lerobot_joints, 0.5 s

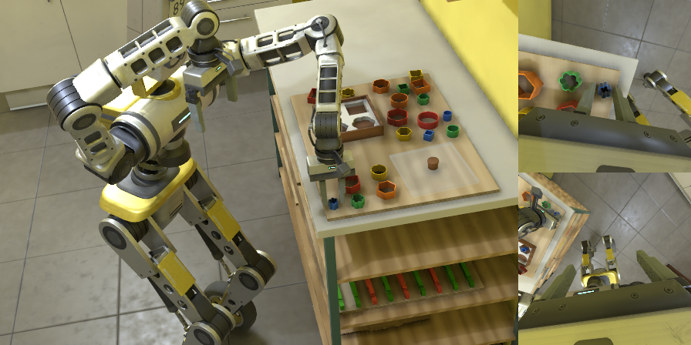R joints 160 28 -115 87 -31 107 -126, 315 -131 417, 0 0 -100, 0 -100 0, 110. L joints 107 30 -116 102 -80 64 14, 450 95 42, 7 -9 -99, -79 -61 0, 33. Torso joints 335. Base. Camera 1130 -1105 1247, -47 63 -62, 85 52 -11
{"right_j1.pos": 160.4, "right_j2.pos": 27.7, "right_j3.pos": -115.2, "right_j4.pos": 86.7, "right_j5.pos": -30.8, "right_j6.pos": 107.4, "right_j7.pos": -125.7, "right_grip.pos": 100, "left_j1.pos": 107.4, "left_j2.pos": 30.3, "left_j3.pos": -116.0, "left_j4.pos": 101.9, "left_j5.pos": -80.0, "left_j6.pos": 64.1, "left_j7.pos": 14.5, "left_grip.pos": 30, "t1.pos": 335.3, "forward.pos": 0.0, "left.pos": 0.0, "turn_left.pos": 0.0}

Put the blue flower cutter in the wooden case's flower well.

{"right_j1.pos": 160.4, "right_j2.pos": 27.7, "right_j3.pos": -115.2, "right_j4.pos": 86.7, "right_j5.pos": -30.8, "right_j6.pos": 107.5, "right_j7.pos": -125.7, "right_grip.pos": 100, "left_j1.pos": 107.0, "left_j2.pos": 30.3, "left_j3.pos": -116.1, "left_j4.pos": 101.8, "left_j5.pos": -80.4, "left_j6.pos": 63.6, "left_j7.pos": 14.3, "left_grip.pos": 19, "t1.pos": 335.4, "forward.pos": 0.0, "left.pos": 0.0, "turn_left.pos": 0.0}
